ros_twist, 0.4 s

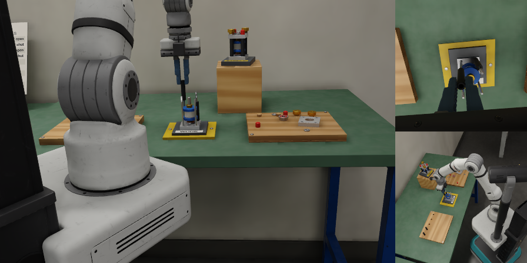R 512 215 155, 1 0 -100, 56 -83 0, 12. Base. Camera -334 -542 383, 72 61 -33, 63 -78 -4

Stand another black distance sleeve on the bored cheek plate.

twist: {linear: {x: 0.001, y: 0.000, z: -0.134}, angular: {x: 0.00, y: 0.00, z: 0.00}}
gripper: {position: 0.000}
cmd_vel: {linear: {x: 0.000, y: 0.000}, angular: {z: 0.000}}
